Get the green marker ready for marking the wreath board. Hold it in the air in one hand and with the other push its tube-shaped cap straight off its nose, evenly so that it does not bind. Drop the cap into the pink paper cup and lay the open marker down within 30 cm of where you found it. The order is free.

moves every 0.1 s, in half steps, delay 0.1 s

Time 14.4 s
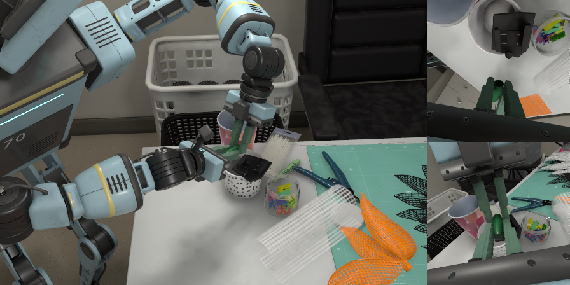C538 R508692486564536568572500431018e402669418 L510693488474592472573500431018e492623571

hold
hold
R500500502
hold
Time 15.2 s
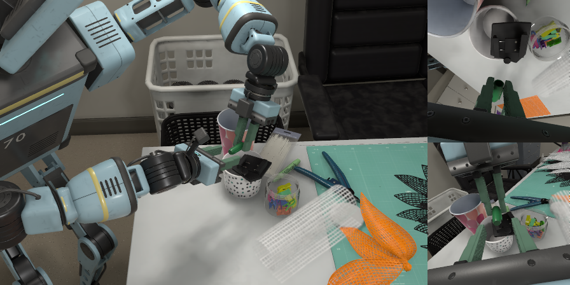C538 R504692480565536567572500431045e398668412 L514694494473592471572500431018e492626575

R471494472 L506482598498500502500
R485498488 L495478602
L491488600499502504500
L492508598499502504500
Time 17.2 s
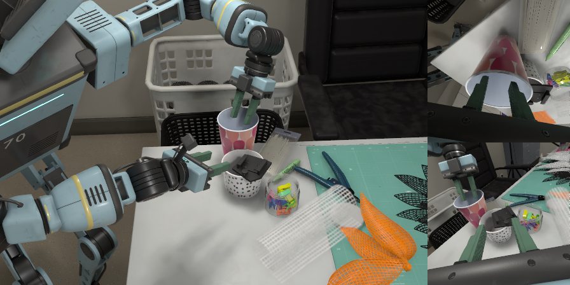C538 R500691476564536568572500431045e394667407 L514702530471591469572500431036e483650608

L500472500
L500450500
L500430500
L502428500
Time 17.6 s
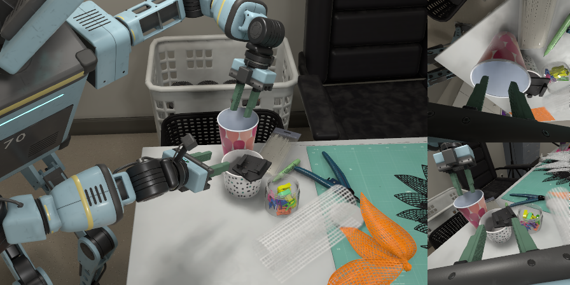C538 R500691476564536568572500431045e394667407 L514691530471591469572500431036e483647607

L500444500
L500464500
hold
L500498500
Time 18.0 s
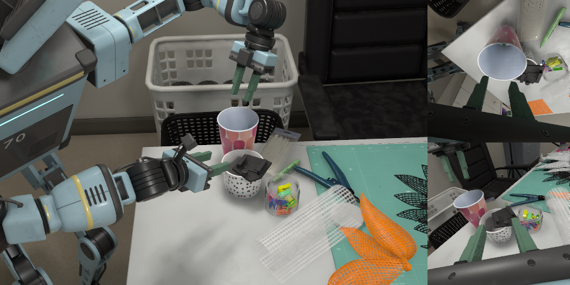C538 R500691476564536568572500431045e394667407 L514683530471591469572500431036e482643607

hold
hold
hold
hold
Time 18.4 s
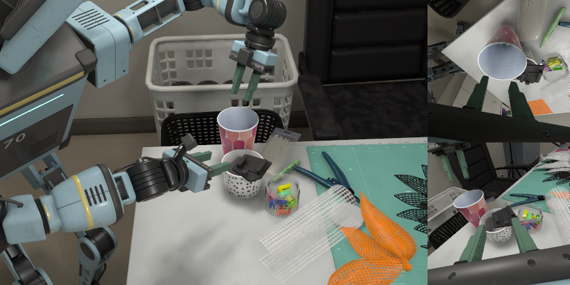C538 R500691476564536568572500431045e394667407 L514683530471591469572500431036e482643606

hold
hold
hold
hold
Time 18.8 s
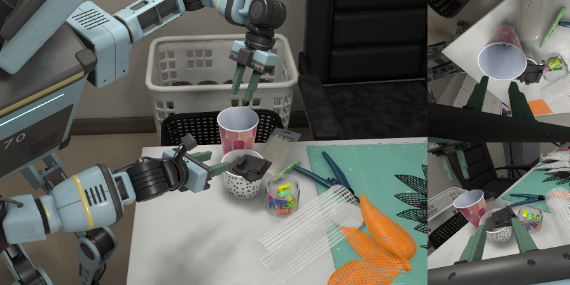C538 R500691476564536568572500431045e394667407 L514683530471591469572500431036e482643606

done
